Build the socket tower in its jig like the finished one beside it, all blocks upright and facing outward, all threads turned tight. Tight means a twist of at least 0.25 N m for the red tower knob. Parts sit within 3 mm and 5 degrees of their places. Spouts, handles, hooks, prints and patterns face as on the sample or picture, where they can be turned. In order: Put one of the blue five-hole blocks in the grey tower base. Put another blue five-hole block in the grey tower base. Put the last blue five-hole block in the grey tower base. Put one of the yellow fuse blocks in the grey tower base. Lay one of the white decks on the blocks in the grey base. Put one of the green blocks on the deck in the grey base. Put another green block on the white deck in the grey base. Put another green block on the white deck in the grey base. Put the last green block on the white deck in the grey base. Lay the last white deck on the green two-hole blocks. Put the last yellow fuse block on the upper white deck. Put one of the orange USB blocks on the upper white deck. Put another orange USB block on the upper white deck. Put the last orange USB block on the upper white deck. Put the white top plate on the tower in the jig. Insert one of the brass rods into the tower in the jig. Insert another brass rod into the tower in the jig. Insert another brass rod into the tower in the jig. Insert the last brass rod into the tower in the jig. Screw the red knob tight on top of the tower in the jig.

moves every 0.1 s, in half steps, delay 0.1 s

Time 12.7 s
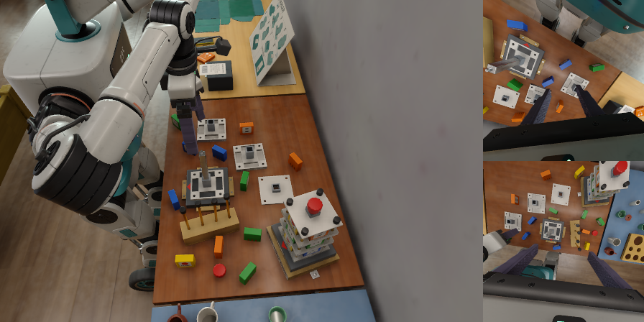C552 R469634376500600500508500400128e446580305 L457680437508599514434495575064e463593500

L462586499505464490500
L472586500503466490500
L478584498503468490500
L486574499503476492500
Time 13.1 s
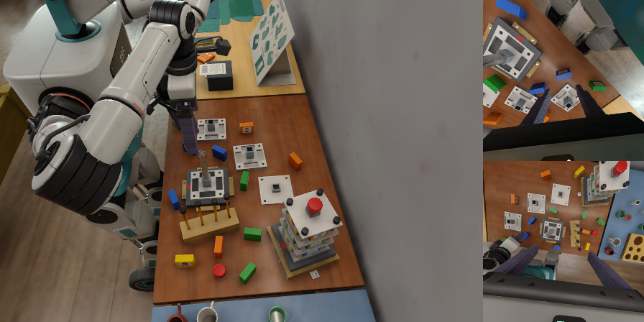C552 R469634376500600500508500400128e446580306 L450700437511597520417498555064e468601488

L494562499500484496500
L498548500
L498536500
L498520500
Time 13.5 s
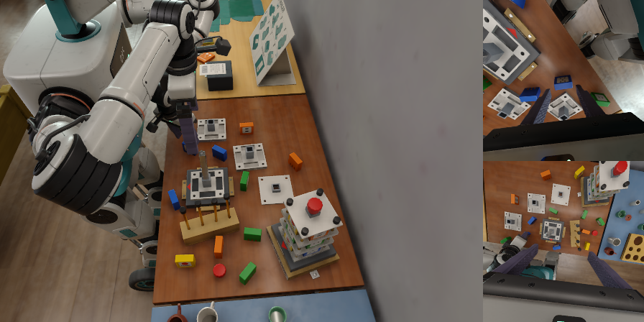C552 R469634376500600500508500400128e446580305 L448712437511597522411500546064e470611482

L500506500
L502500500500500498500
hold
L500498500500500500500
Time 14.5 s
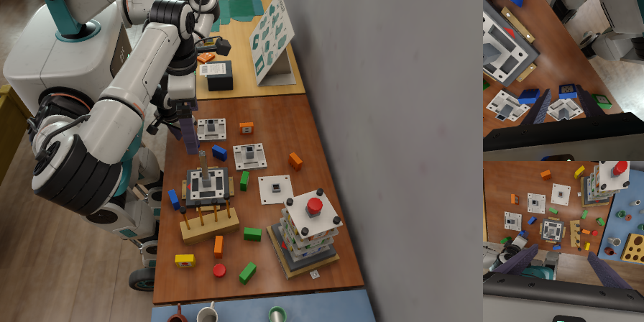C552 R469634376500600500508500400128e446580305 L448714437512597522411500547064e470613481

L504492528e498482528
L505498533500502500500e496484526
L504504524
L503510512500502500500
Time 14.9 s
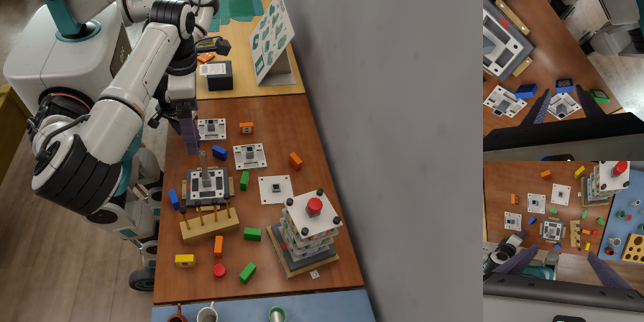C552 R469634376500600500508500400128e446580305 L449712443512597522412500548064e470609486

L499508506
L500504502
hold
hold
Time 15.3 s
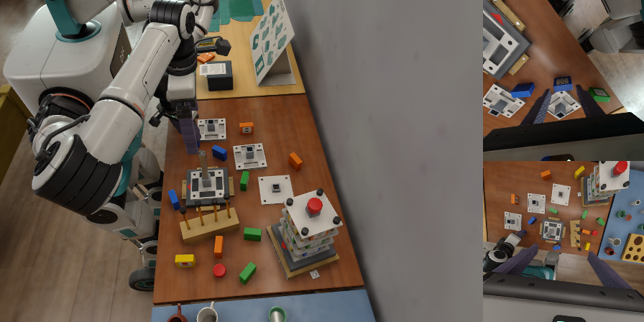C552 R469634376500600500508500400128e446580305 L449714445512597522412500548064e470610488

hold
L500516500
L500530500
L502534500
L502532500
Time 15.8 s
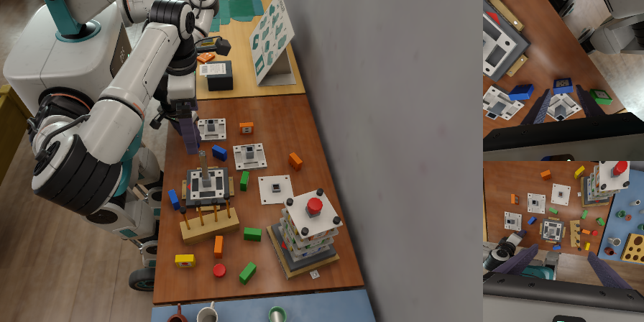C552 R469634376500600500508500400128e446580305 L449717445512597522412500548064e470612487

L500524500
L500514500500500500481
L500506500
hold
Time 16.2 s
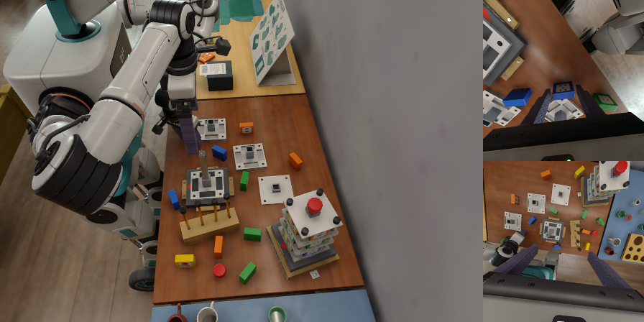C552 R469634376500600500508500400128e446580305 L450723445512597522412500548064e470616486

hold
hold
L500500500
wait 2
R486500503500500500460 L502480498
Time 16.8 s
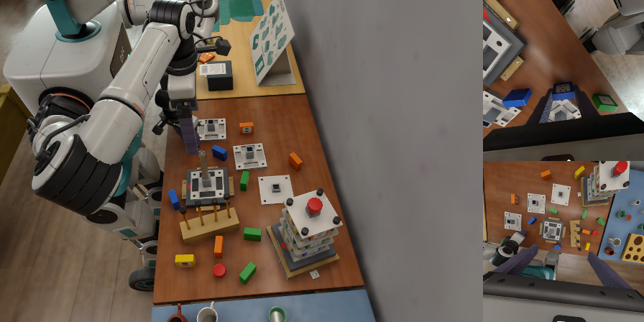C552 R469634376500600500508500400128e446580305 L450723445512597522412500548051e470616486

R469504507500498502460 L506460495500496500500
R453524510498494504460 L519450490496480500500
R443548513497490506500 L534450483492458499500
R439568515497488508460e510506503 L548458478488442499500
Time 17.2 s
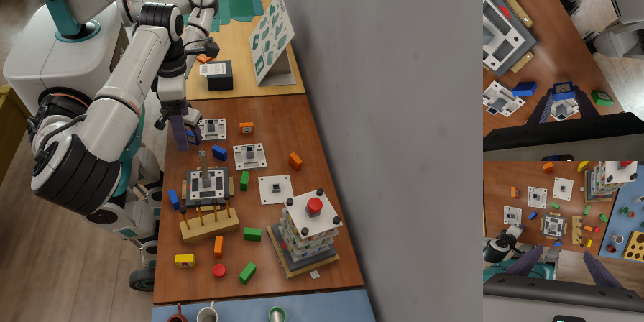C552 R461638377498600499511499401094e445580306 L453714443510597521408501538051e470612488

R441580513497488510500e517508510 L555470473488436499500
R449588510497488512500e529516515 L557480469490434499500
R459592509497488514500e538522519 L555486467492432499500
R469596505497488516500e544528526 L553488462492432499500
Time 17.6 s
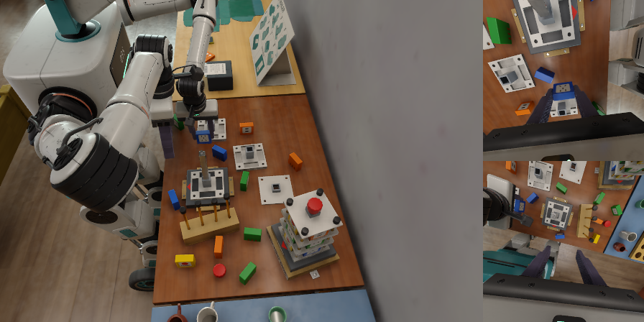C552 R449656380491599496521497402065e450582308 L464708437501599516401503490051e469610494

R475598506495488516500 L550488456492432501500
R480600504497488514500 L542488449496432504500
R484600503499488510500 L535488443498432504500
R486600501501488506500e538548525 L526486436498432504500
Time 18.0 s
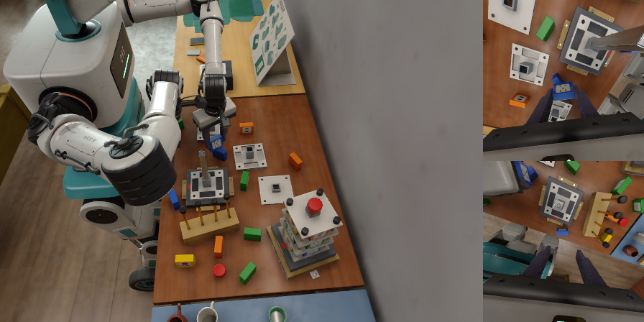C552 R444678381480598491530497405065e461590315 L475705426492599510420499440051e470613491

R490598501502490504500e534548527 L518486433499432506500
R494594501502490502500e529552518 L510488433501432506500
R496588500504490500500e522552520 L502492430503432508500
R498576500504492500500 L498496428503432508500
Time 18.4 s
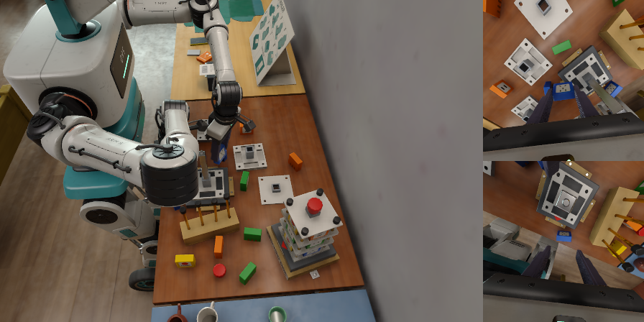C552 R441700381478597490538499408065e469602321 L478703412483598504461497408051e470615480

R498562500502496500500 L500506432505434508500
R500548500 L499526444505450508500
R500534500500500500500 L500538458504468504500
R500518500 L500540476500484502500
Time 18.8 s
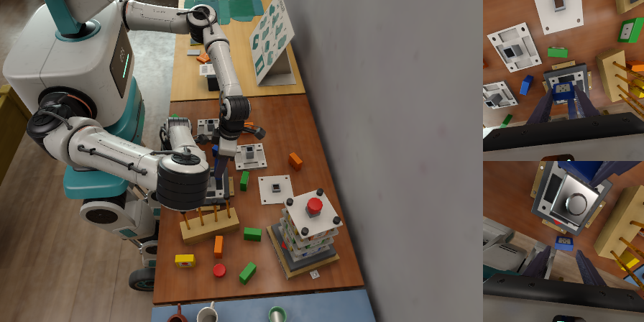C552 R441713381477597490541500409065e472611324 L477706398475597499503500400051e470619468

R500506502 L501534492500494500500
L500520500
L500506500
hold
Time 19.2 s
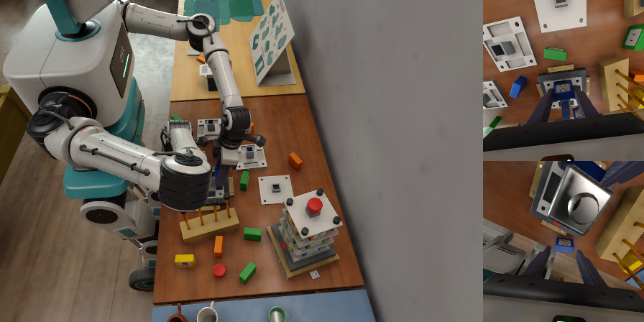C552 R441714381477597490541500409065e473613324 L478712396475597498508500400051e469624464

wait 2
R502514498500498500500 L500508500
R504530498 L500514500498502500500
R502534498e502532502 L500516500
R500530500e496540496 L500514500500500500500
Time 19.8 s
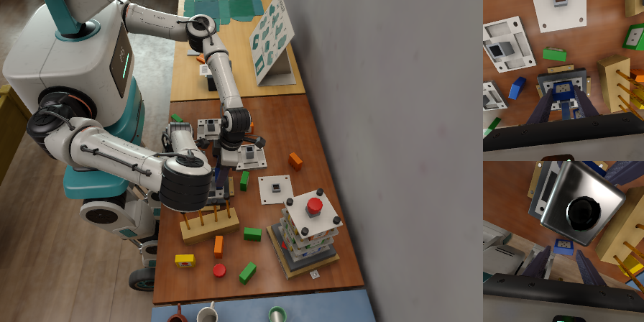C552 R441717381477597490542500409065e473615325 L478713396475597498507500400051e469625464

R500522500e497528492 L500514500
R500512500500500498481e498516498 L502514500
R500506500e500508504 L500510500
hold
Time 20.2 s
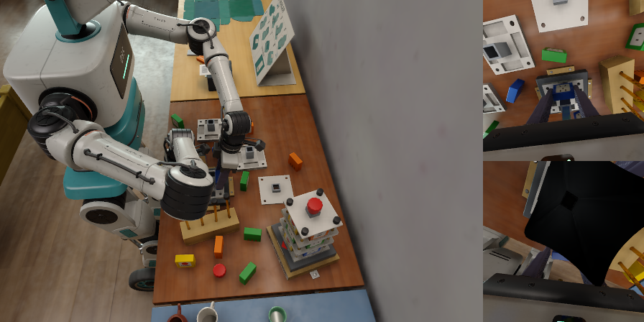C552 R441722381478597490542500409065e473621324 L478717396475597498507500400051e468627463

hold
hold
R500500500
hold
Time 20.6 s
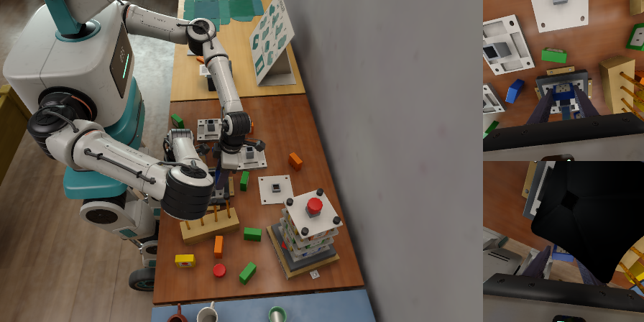C552 R441723381478597490542500409062e473621324 L478717396475597498507500400051e468627463

hold
hold
L500504500500500500514
hold
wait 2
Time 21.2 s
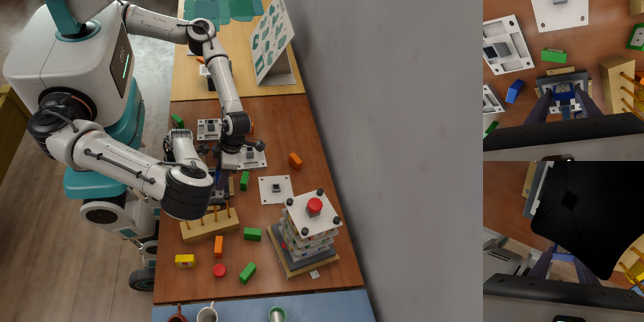C552 R441723381478597490542500409051e473621324 L478717396475597498507500400065e468627463

L500488500
L500468500
R500490500 L501450512498504498500
R500468500 L499440532498512498500
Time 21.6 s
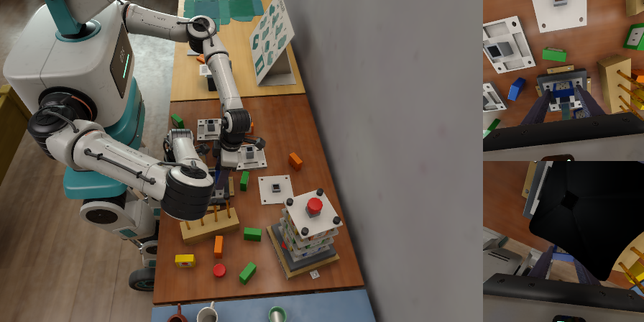C552 R441722381478597490542500409051e473621324 L478713396476597498507500400065e469625464

R502450500500510498500 L499444556494528496500
R502444496498530496500 L500460576489550493500
R503444494496548496500 L498474590487564491500e500466592
R505448492494562497500 L498486596489568489500
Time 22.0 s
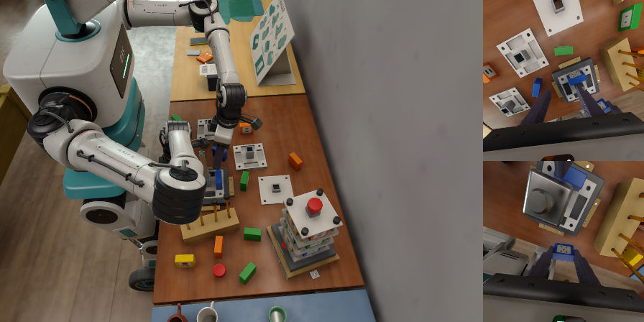C552 R442712381479598493527499404051e470615320 L478702410480598498478494403065e471617478

R509454485494568499500e462474451 L500492598491568489500
R514462475496570500500e449478441 L500496596493570489500
R522474476498570496500 L498500596493570489500
R536486481501570492500 L498502596495570490500
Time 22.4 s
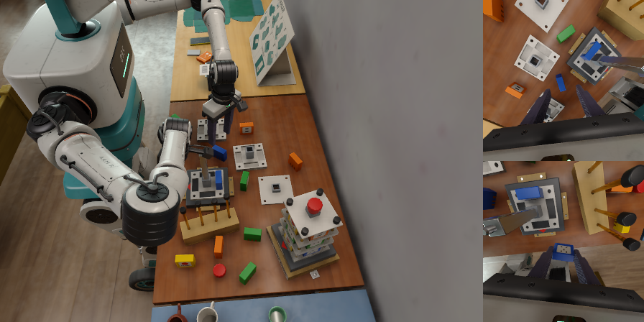C552 R444702377479598501475495403051e461610308 L477700431489599499431491428065e468611499

R547492496501568492500 L500504596497568490500
R551494510503570492500 L500506592499568492500
R550496520505570492500e489500493 L499508584499562492500
R550500526506570495500e496502498 L500510572501554492500
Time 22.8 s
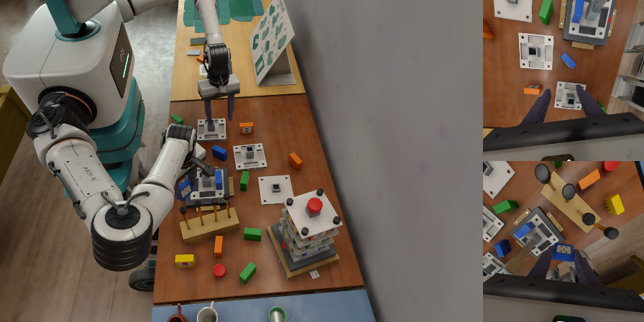C552 R454700377488599512429500430051e452610299 L477701452496600499404496472065e460610518

R548506528508570501500e500508498 L499514556501538494500
R546514526510570505500e504508502 L499520538500520498500
R538524523510560505500e507512507 L500516522502508500500
R529538519506544504500e512522505 L499508510502502500500
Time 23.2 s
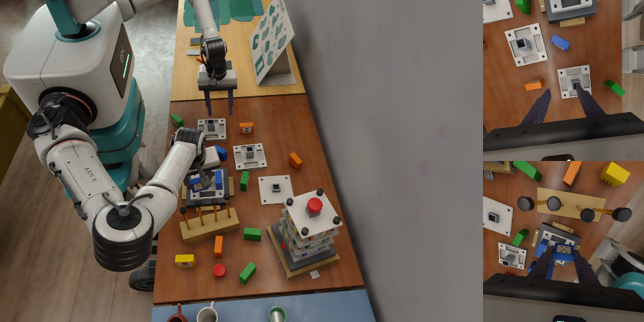C552 R465702383496598522403501475051e452611299 L477705463500600499400500495065e452611529

R519542512504528502500e511522507
R510540505
R504528500
R500512500
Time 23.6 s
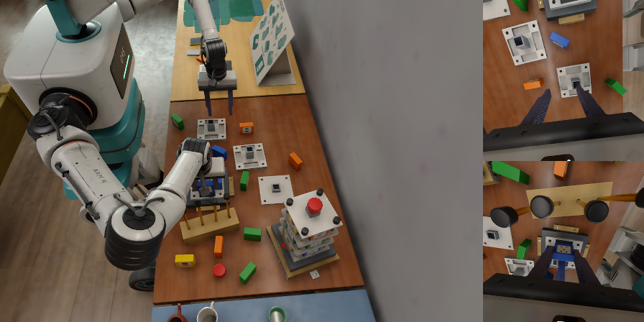C552 R468711385498597524400500492051e455616301 L477705464500600500400500496065e452612529

hold
hold
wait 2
R500504498
R498510496502502500500
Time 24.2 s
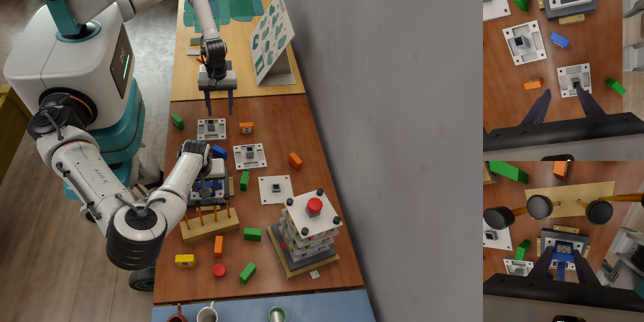C552 R468712385498597524400500492051e455617301 L477705463500600500400500496065e452612529

R498510498
R500508500
R500508500
R500510500
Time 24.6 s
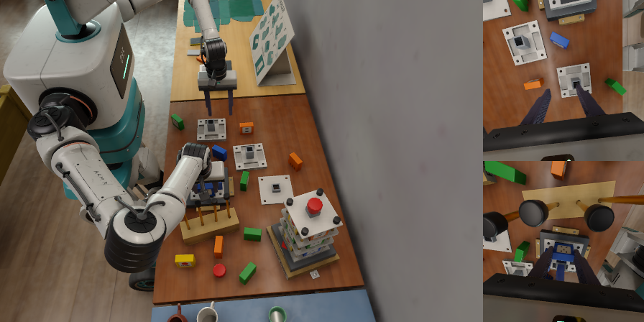C552 R468714384498597525400500493051e454618300 L477705463500600500400500496065e452612529

R500514500
R500516500
R500510500
hold
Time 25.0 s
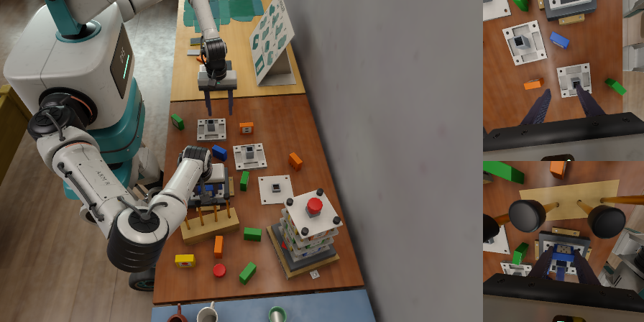C552 R468716384498597525400500493051e455619301 L477705463500600500400500496065e452612529

hold
R500506500500500500514
hold
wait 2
R500506500
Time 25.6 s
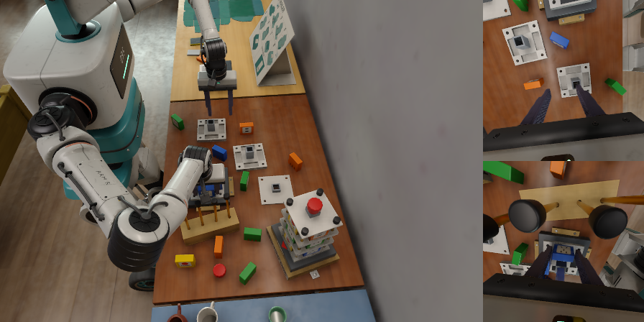C552 R468717384498597525400500493065e455619301 L477705463500600500400500496065e452612529

hold
R500488500 L501494492500502500500
R500468500 L500482476498508502500
R508452499 L500484452496520502500
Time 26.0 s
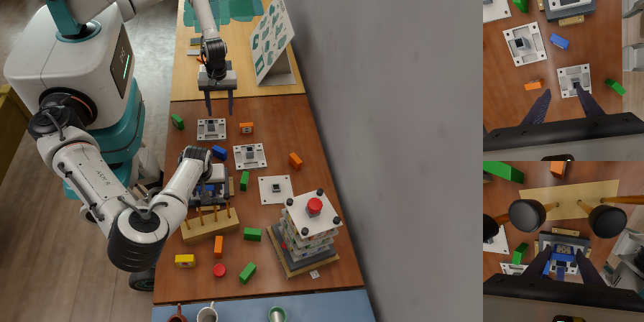C552 R468715384498597525400500493065e455619301 L477704462500600500400500497065e452612529

R520440498498498498500 L498498426494538503500
R545446496494492496500 L498512409492550503500e543512437
R577466493489482489500 L498522405490554503500e542518433
R597486490483476485464 L499530414488550503500e533526439
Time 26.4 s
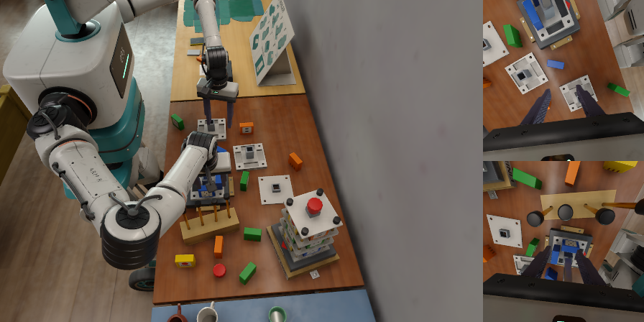C552 R475704384500597522401503488065e454613300 L477704445497600495404498527065e459612519

R601496489481474484500 L500534428488542501500
R601498489481474484500e540484548 L498532450492530499500
R603500489481474484500 L498530472496514500500
R603504489479474484500 L501526488
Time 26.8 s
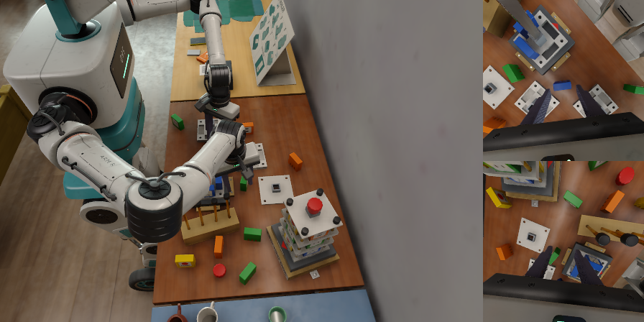C552 R498703381508599510406511468046e463609309 L476711431493599490415499553065e465618508

R601506489479474486500
R601506489479472486500 L500502500
R601508489477472488500
R601508489477474488500
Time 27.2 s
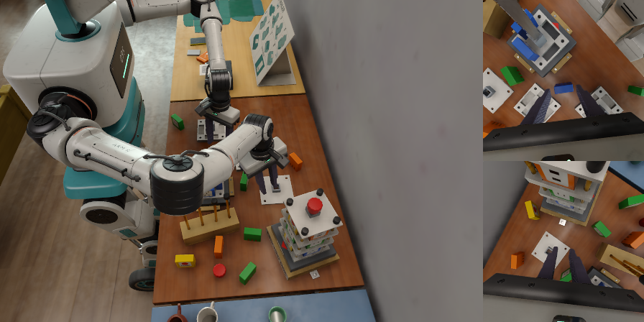C552 R520704379517599496416512447029e471609321 L476714430493599490415500553065e466620506

R601508491477474488500e530506569
R599512488477474490500
R595512490479476492500 L500500500
R583514489481480492500
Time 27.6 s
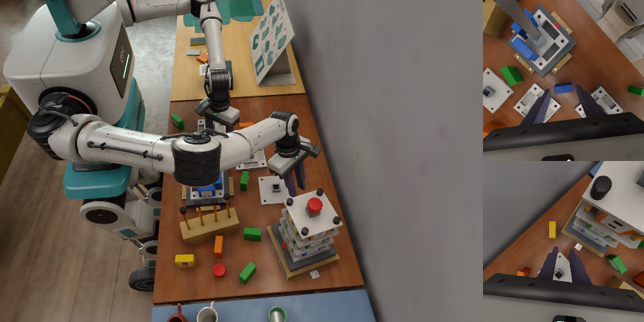C552 R543706376525595483429506430029e477612336 L476714431493599490415500553065e466620506

R571516492483482492500
R553520494486488495500
R532524497
R516522497
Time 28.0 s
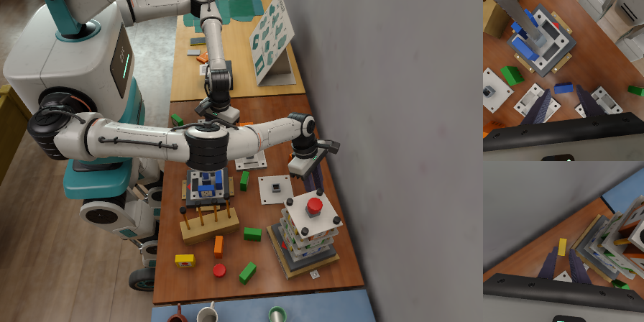C552 R556710375530592476437500422029e480618349 L476714431493599490415500553065e466620506

hold
R502502500
hold
hold
hold
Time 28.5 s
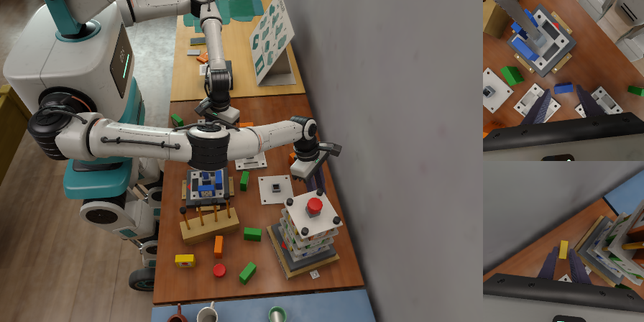C552 R558712375531592476437500422029e480621351 L476714431493599490415500553065e466620506

L500516502
L500532502
L500536500
L500530500500500498500
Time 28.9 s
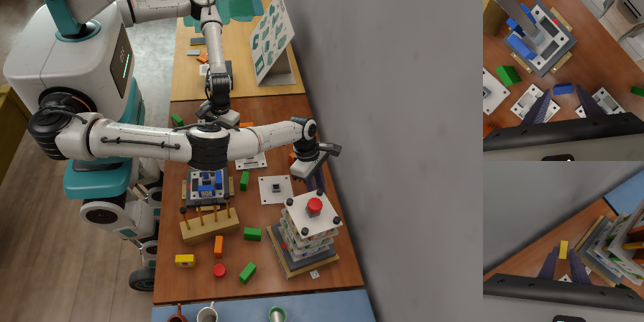C552 R558712375531592476437500422029e480621351 L476718431493599490415500553065e466623506

L500522500
L502512500500500500481
L500506500500500500500
L498504498
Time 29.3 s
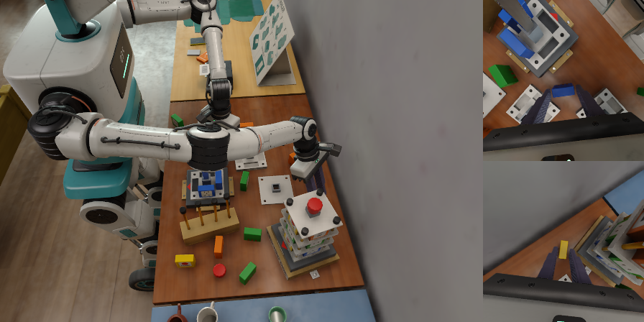C552 R558712375531592476437500422029e480621351 L477723431494599490415500553065e466625505

hold
L500502500
hold
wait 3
L499482494500496500500
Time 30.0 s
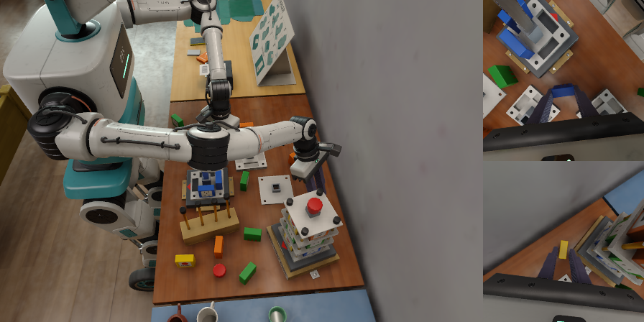C552 R558712375531592476437500422029e480621351 L476723431494599490415500553051e466626505

L493464483500490500500
L485452463500472500500
L477452442500452500500
L472456427500442500500
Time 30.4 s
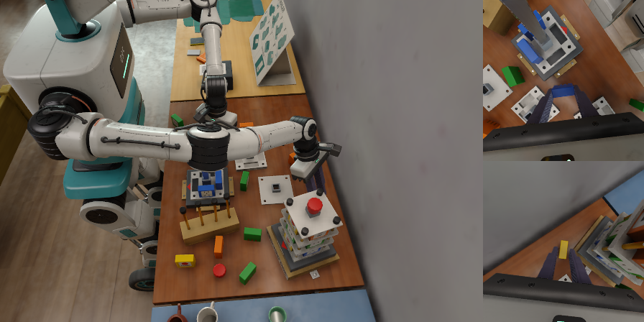C552 R558712375531592476437500422029e480621351 L474715425496599489408500539051e467623503

L472464423500440500500
L474478428500448500500
L477494442498460500500e509496447
L485512463498478500500e503506466
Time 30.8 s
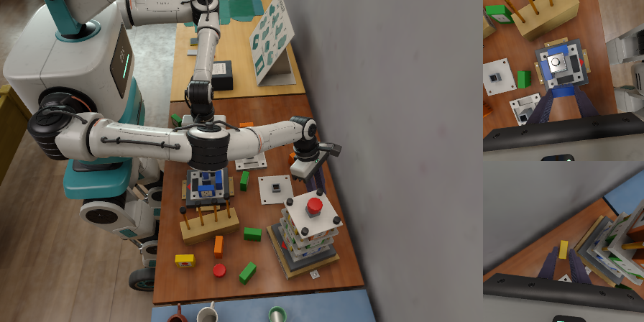C552 R558712375531592476437500422029e480621351 L468708409500599489400500499051e470620490

L493522483e501514486
L498518496
R498504500
hold
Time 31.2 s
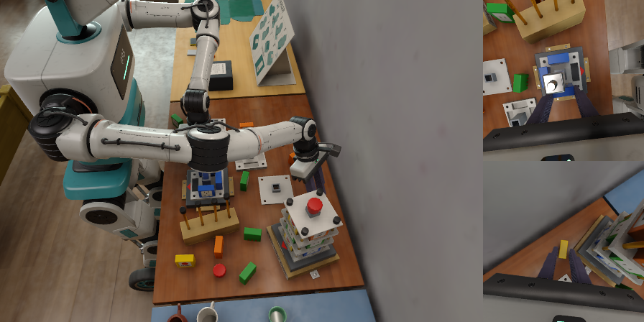C552 R558712375531592476437500422029e480622351 L467712405501599488400500493051e470622485

hold
hold
hold
R500516500500498500500 L498506502500498502500
R498530500500496500500 L498510502
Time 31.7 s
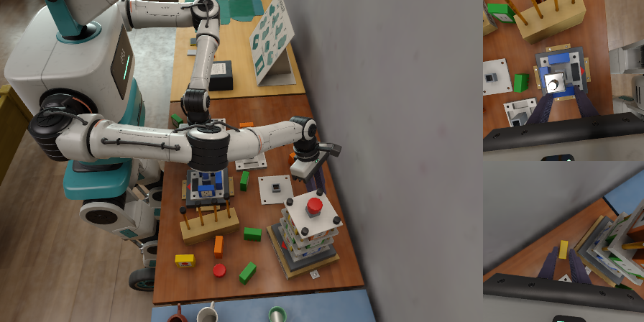C552 R558712375531592476437500422029e480621351 L467712405501599488400500493051e470622485

R498536500 L500510502500498500500
R500532500 L500508500
R500522500 L498508500
R500514500498500500486 L500510500
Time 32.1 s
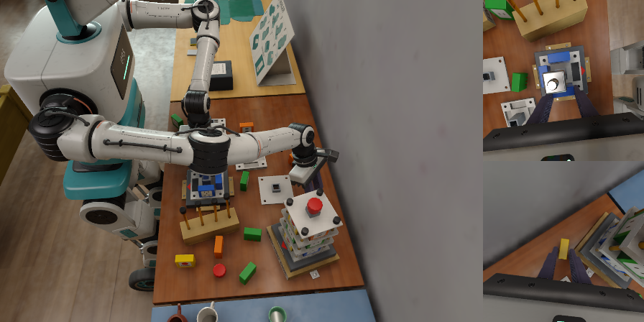C552 R557719375531592476438500421029e480625352 L467714406501599488400500492051e470623485

R500506498 L500514500
R500504500 L500516500
L500510500
hold
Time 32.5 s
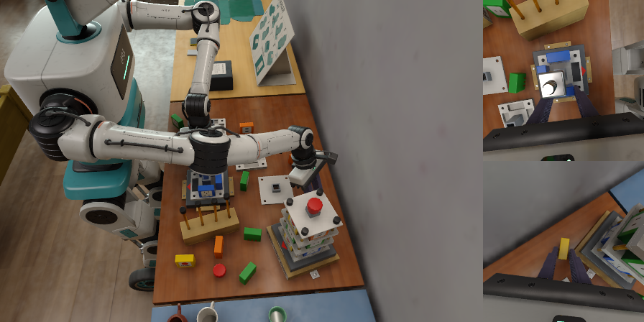C552 R557721375531592475438500421021e480627353 L467716406501599488400500492051e470625485

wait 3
L500506502500500500514
hold
hold
L500506500
hold
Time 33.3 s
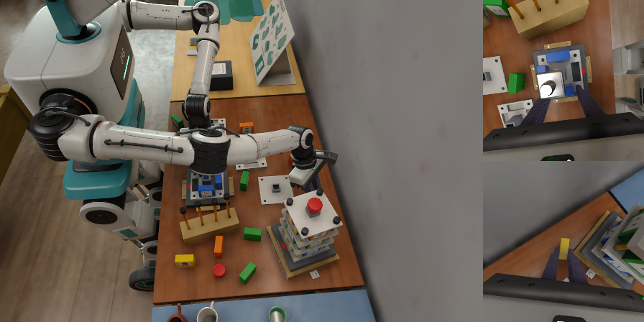C552 R557721375531592475438500421020e480627353 L466717406501599488400500492065e470625485

hold
R498490500 L500488500
R494472501 L500468500
R482452502502504500500 L496456518500506500500
